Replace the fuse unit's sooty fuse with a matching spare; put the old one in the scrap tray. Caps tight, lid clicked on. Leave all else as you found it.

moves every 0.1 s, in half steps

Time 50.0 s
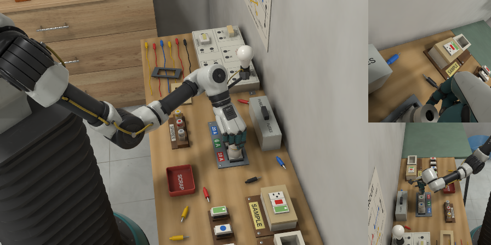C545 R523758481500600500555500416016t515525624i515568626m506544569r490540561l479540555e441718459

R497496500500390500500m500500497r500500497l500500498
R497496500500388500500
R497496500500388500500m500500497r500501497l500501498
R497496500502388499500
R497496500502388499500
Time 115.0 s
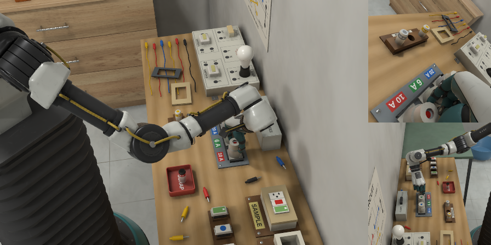C545 R523759481501600500451500587027t515518625i515576626m506543574r490540566l479539559e463700435

R496494501500480503500
hold
R496494498
hold
Rt500502500i499498500
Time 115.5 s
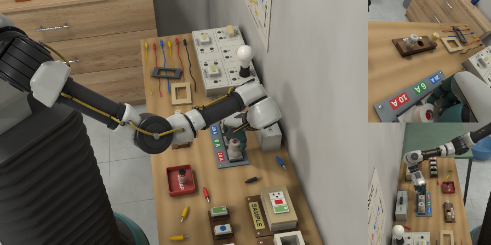C545 R522759481500600500443500582027t515518625i515576626m506543574r490540566l479539559e464699439

Rt500506500i499495500
Ri500494500
Rt500505500i500494500
Rt500505500i500494500
Rt500501500i500498500
Rt501516496i502483496m500500499r500500499l500500499
Rt503530489i505470488m500500497r500500497l500500497
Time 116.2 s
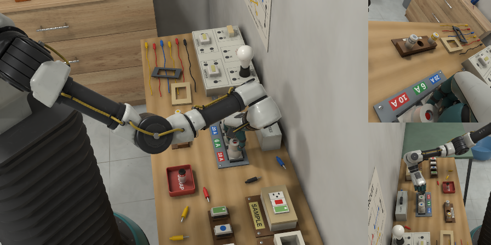C545 R522759481500600500444500583017t515524625i515569626m506543574r490540566l479539559e464699439

Rt504539483i507462482l501500497
R497496500499520498500t504537484m500500497r500500497
R497496500499554498500t504539483i507462482m500500497r500500497l501501498
R499496498499580498500m500500497l500500498
R498498497502592499500m500500497r500500497l500500498
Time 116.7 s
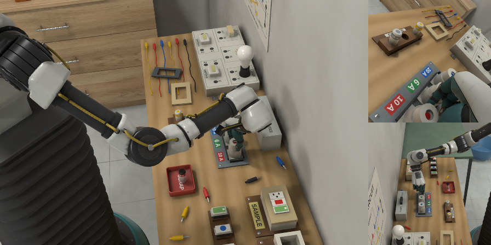C545 R522759481500600499472501596015t515526624i515568625m507544569r490540561l479540555e460701428

R497496500502594499500m500500497l500500498
R497496500502588499500m500500497r500501497l500501498
R498496501502584499500
R498496501502582499500m500501497l500501498
R498496501499584498500r499501499
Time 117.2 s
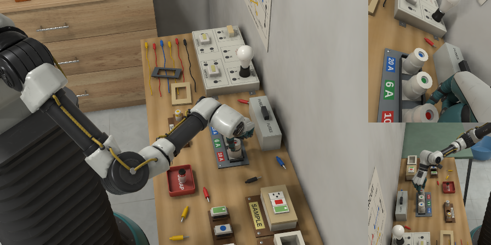C545 R522759481500600500541500591015t514526624i516568625m507544565r490541558l479540552e448705411

R498496501499584498500
R497496500499592498500
R497498500499598498500t507538483r500501499l500501499
R498498501499604498500
R497496500500604500500
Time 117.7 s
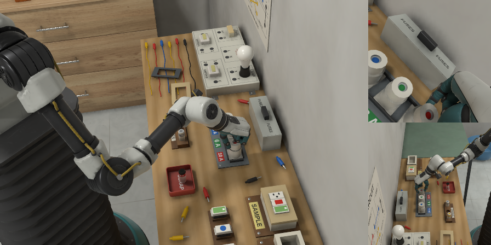C545 R522760481500600500597500525015t515526624i516568625m507545563r490542556l478542551e436718424

R497496500500608500500
R498496501497606500500
R498496501497594500500
R497496500497578500500
R497496500498564501500
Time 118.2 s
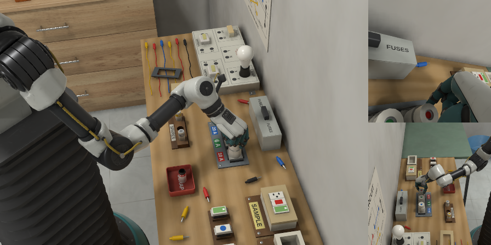C545 R522760481501600500582500443015t513526624i516568626m507545563r490542556l478542550e435722449

R497496500498552501500
R496496498500542500500
R496496498500534500500t511538483r500501500
R496496498498520501500
hold
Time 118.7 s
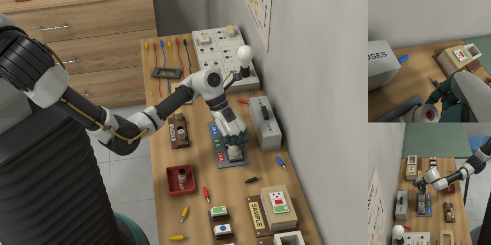C545 R523760482501600500558500419015t510527624i517568625m507545563r490543556l478542550e439719459

Rt514538483
hold
hold
R496496498500510500500
R496496498500526500500t514539482
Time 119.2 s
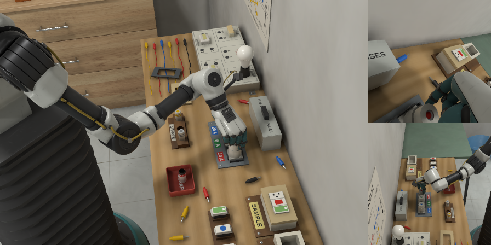C545 R523760481501600500556499417015t511526624i517568625m507545563r490543556l478542550e439718459

R496494498501528502500
R496494498501516502500
R496496498500506500500
hold
Rt516539482
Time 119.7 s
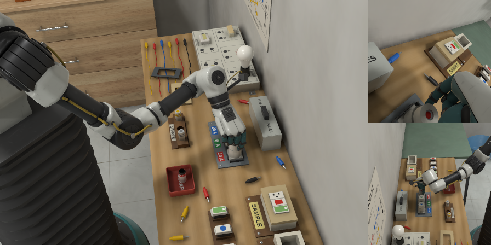C545 R522760481501600500546500411015t511526624i517568625m507545563r490543556l478542550e441717462

R497494500500504500500
R497494500500510500500
R497496500500514500500
hold
Rt518540482
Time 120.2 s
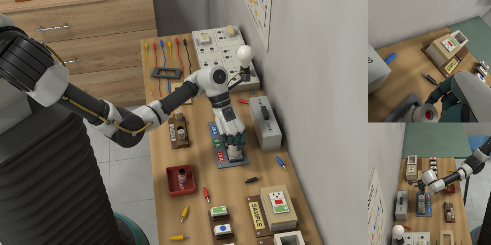C545 R522760481501600500541499409015t511526624i518568625m507545563r490543556l478542550e442716463

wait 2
Rt514529490i502472489
Rt505509498i500492498
Rt500499500i500501500
Rt500497500i501503500
Rt501494500i500505500m500500501
Rt504487500i499512500m500499505r500498504l500499501
R497496500t504491500i498510500m500500506r500499504l501498505
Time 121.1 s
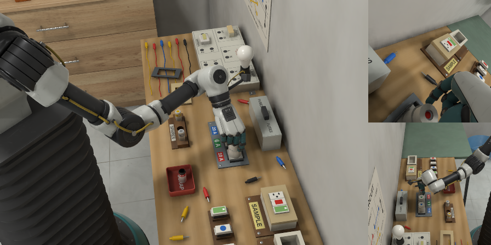C545 R522760481500600500540500409027t511518624i517575626m507544565r490542557l478542551e442716463

Rt503496500i498503500m500500506r500498507l501497505
R497494500500498500500t502501500m500500506l501499506
R497488500500484500500r500499505
R497482500500468500500m500500503r500500502l500500503
R497476500500450500500r500500502
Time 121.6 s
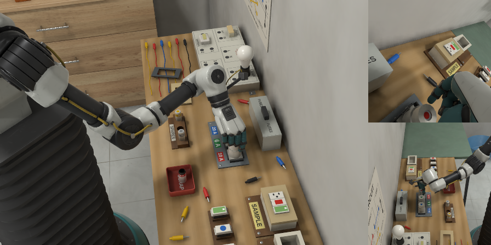C545 R522758481500600500550500413031t515515624i515578626m507544573r490540565l479539558e441717461

R497472500500434500500l500500501
R497466500500416500500
R497462500500404500500
R497458500500396500500
R501460504500396497500
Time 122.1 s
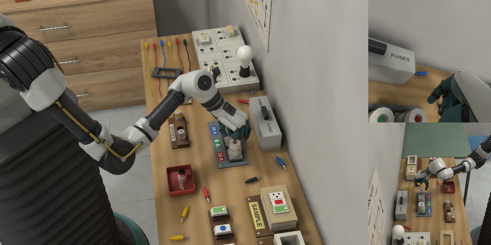C545 R522750481500600499596500471031t515515624i515578626m507544574r490540566l479539559e437721440

R508466514497396492500
R518476526493396485500
R528486539492400476500
R536492546489404470500
R540496548487412467500
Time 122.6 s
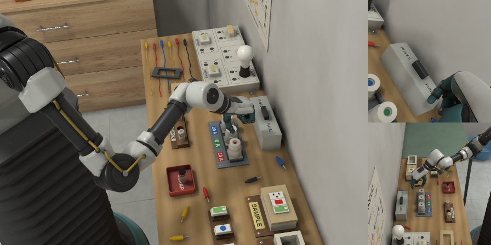C545 R528745488517598498581487558031t515515624i515578626m507544574r490540566l479539559e442714422

R541498549484420467500
R541500549481426466500
R545500551477430467500
R545500551476434466500
R542498551476436466500
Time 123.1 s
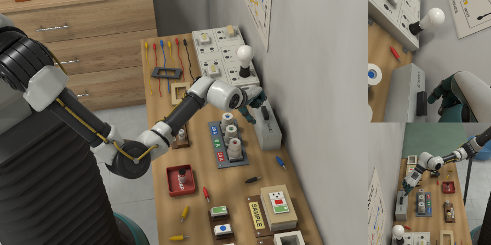C545 R540745499543590500529486595031t515515624i515578626m507544574r490540566l479539559e449712433

R536498543477444470500
R527498532482458476500
R517498522488472484500
R507496509494486492500
hold
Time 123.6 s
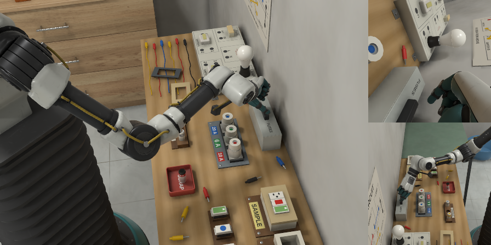C545 R548745509560580507489500599031t515515624i515578626m507544574r490540566l479539559e455709443

R497496500
hold
Rt500499500i500501500
R497504500t500494500i500507500
R497516500
R498526501
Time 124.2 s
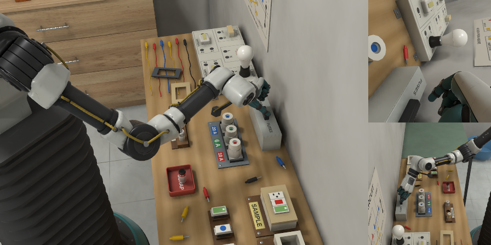C545 R548747509560580507489500599038t515511624i515584626m507544574r490540566l479539559e455709444

R498532501
R498528501
R497522500
R498510501
hold
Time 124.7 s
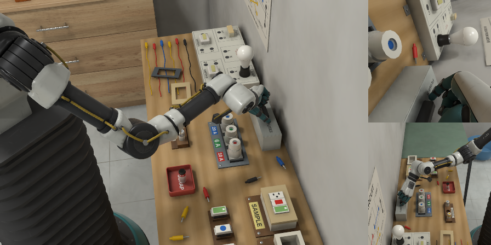C545 R549754509560580507489500599040t515509624i515585626m507544574r490540566l479539559e454710446

hold
Rt500503500
Rt500507500i500496500
hold
Ri500496500
Rt500498500i500496500
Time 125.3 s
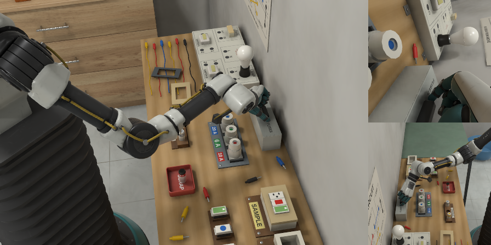C545 R549754509560580507489500599033t515515624i515581626m507544574r490540566l479539559e454710446

Ri500495500
Ri500495500
Rt500502500i500498500
Rt501507500i501495499m500500499r500500499
Rt501515499i501488498m500500497r500500497l500500497
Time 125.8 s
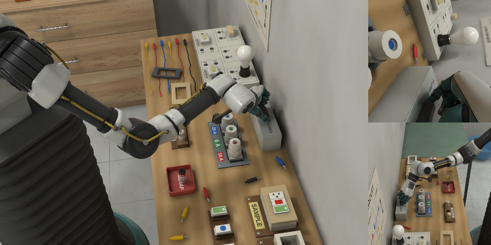C545 R549754509560580507489500599031t515514624i515576626m507544574r490540566l479539559e454710446

Rt502520497i502482496l501500497
R497484500m500500497r500500497
R497466500t501520496i502480496m500500497r500500497l501501498
R494440499m500500497r500500497l501501498
R490422497m500500497r500500497l500500498
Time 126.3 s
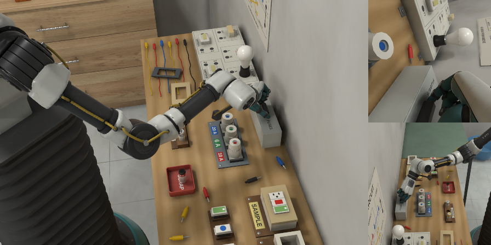C545 R549749509560580507489500599029t515516624i515576625m507544569r490540561l479540555e454710444

R474418490m500500497r500500497l500500498
R454424480
R430446469m500500497r500501497l500501498
R411470461
R404492458
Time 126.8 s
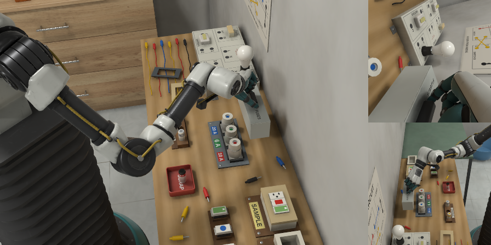C545 R536734503560579507489500599029t515517624i515576625m507544564r490541557l479541552e451709426

R409502462m500501498r499501499l500501499
R429516471
R452530481
R474544493r500502499
R489554499
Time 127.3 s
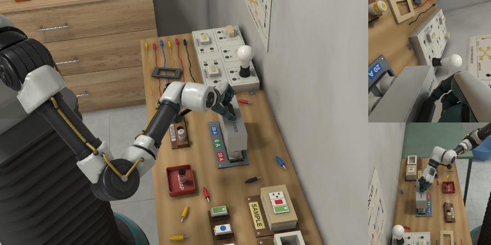C545 R520738496560579507489500599029t515516624i515576625m507545562r490542556l478542551e443708411

R497552502
R498540501
R498520501
R497506500
hold
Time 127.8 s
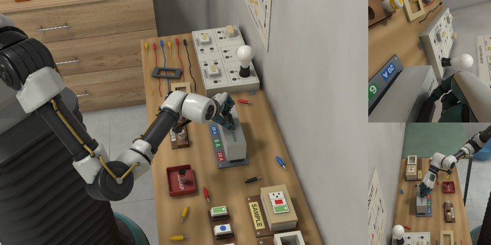C545 R520749496560580507489500599029t515516624i515576625m507545562r490543556l478542551e439713414

hold
hold
hold
hold
R501496502
hold
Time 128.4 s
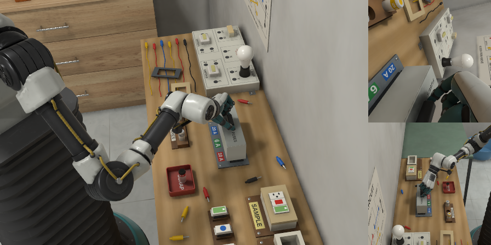C545 R520749496560580507489500599029t515516624i515576625m507545562r490543556l478542551e439713414

R500498503
hold
hold
hold
R501498502
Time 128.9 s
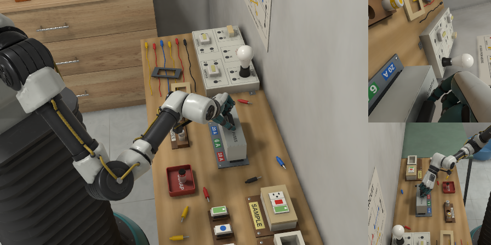C545 R520749496560580507489500599029t515516624i515576625m507545562r490543556l478542551e439713414

R501500502
R500504503
R498506501
R498510501
R498512501
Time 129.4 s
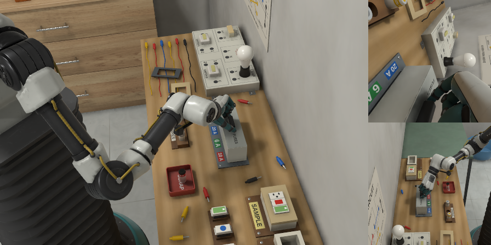C545 R520751496560580507489500599029t515517624i515576625m507545562r490543556l478542551e438713415

hold
hold
R498496501
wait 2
R498500501t501528493i503472492m500500501
R498506501t502531492i504468491
R498512501t502532491i504467490
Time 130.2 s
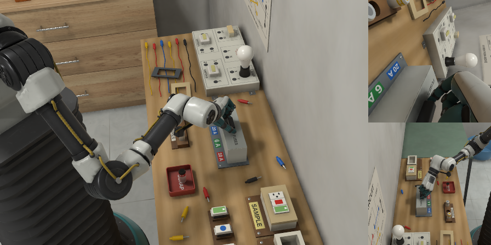C545 R520753496560579507489500599029t515517624i515575625m507545563r490543556l478542551e437714416

R498518501500500500500
R500524500i504468490
R500528500t504533491m500500499
R502528499
hold
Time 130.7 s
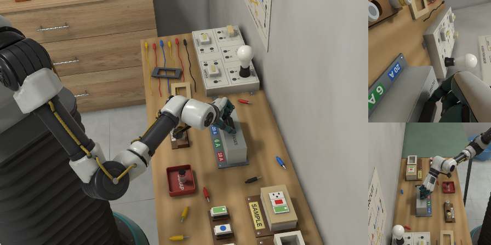C545 R520754496562578508489499599029t512516624i514574625m507545562r490543556l478542551e436715417

R502516499
R502506499
R502494499
R502488499
R500488500
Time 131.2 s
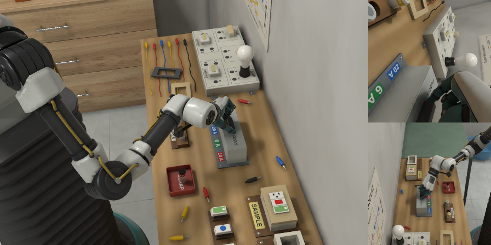C545 R520753496560580507489499599029t515517624i516575625m507545562r490543556l478542551e437714416

hold
hold
R496496501
hold
hold
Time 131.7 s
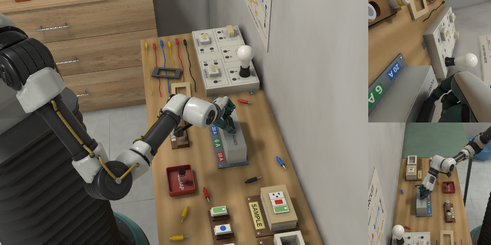C545 R520753496560580507489500599029t515516624i516575625m507545562r490543556l478542551e437714416

hold
Rt501520496i502480495
Rt500503500i500497500
Rt500498500i500502500
Rt500497500i500503500
Rt500493500i500507500m500499502r500499501l500499501
Rt500492500i500509500m500499506r500499502l500500503
Rt500495500i500505500r500498506l500499503
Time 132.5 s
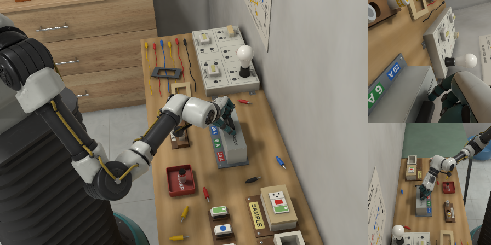C545 R520752496560579507489500599042t515508624i516585626m507544566r490542558l478541553e437714415

Rt500499500m500500506r500499504l501498506
R500490500t500501500m500500506r500499507
R500468500l500500503
R494448502500498500500m499500503r500499503l500500502
R482436506500496500500r500500501
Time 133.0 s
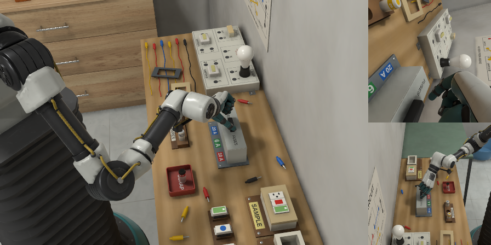C545 R520747496560579507488500599041t515508624i516585626m506544573r490540565l478540558e439712413

R463434514500490500500m500500501r500500501
R439444522500482500500
R424458526500478500500
R426470525500480500500
R440478521500484500500
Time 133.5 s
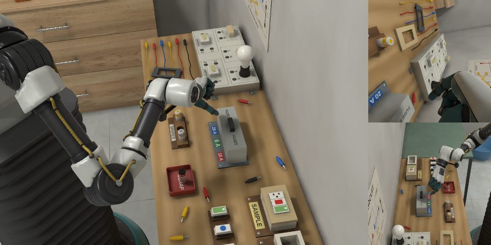C545 R504734502559579517473500596041t515508624i516585626m506544574r490540566l478539559e440708407

R457486516500488500500
R473492511500492500500
R488496507
hold
R500496503
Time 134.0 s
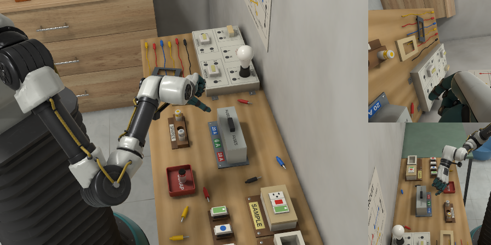C545 R499733503558579519469500595041t515508624i516585626m506544574r490540566l478539559e438709407

hold
hold
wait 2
R498498504
hold
R498500504
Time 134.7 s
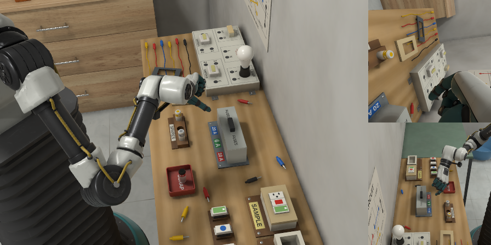C545 R499733504558579519469500595041t515508624i516585626m506544574r490540566l478539559e438710408

hold
hold
hold
hold
hold
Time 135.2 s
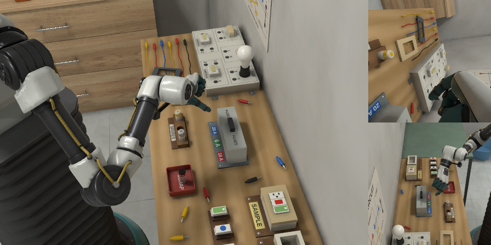C545 R499733504558579519469500595041t515508624i516585626m506544574r490540566l478539559e438710408

hold
hold
hold
hold
hold
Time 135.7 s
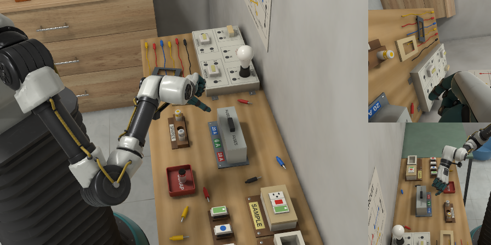C545 R499733504558579519469500595041t515508624i516585626m506544574r490540566l478539559e438710408

done
